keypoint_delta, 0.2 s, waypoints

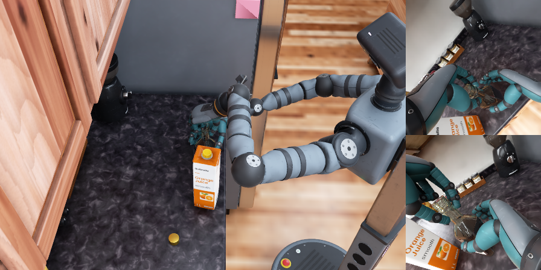R 6 1019 913, -41 34 -85, -90 0 43, 75, tips 15 2 124, 21 92 126, 4 91 125, -12 91 121, -28 94 108. L 7 947 905, 0 100 0, 94 0 -34, 23, tips 14 -25 124, 23 -62 125, 6 -63 125, -10 -43 56, -22 -42 51. Camera 1116, 0 73 68, 100 0 0

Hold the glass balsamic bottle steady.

R500500500493500504506500497t500501500i500496500m500495500r500494500l501496501 L500501500505499498497499501t500502500i500498500m500497500r500501500l501501500
